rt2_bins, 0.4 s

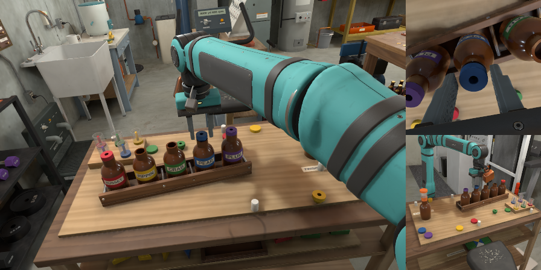R 537 328 165, 0 0 -100, -26 97 0, 40. Camera -32 201 553, 81 18 -56, 16 -98 -8

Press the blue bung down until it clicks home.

0 128 128 139 128 128 128 162
